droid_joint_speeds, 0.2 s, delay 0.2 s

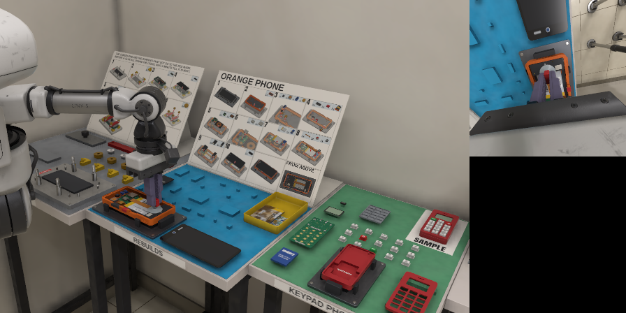R joints -71 97 82 129 -102 -91 32, 607 33 60, 0 -3 -100, -100 0 0, 9. Torso joints 554. Base. Camera -25 -634 550, 75 53 -39, 59 -81 3

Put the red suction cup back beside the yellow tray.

[0.00, 0.01, -0.02, 0.00, -0.01, -0.01, 0.00, 1.00, 0.000, 0.000, 0.000, 0.00]
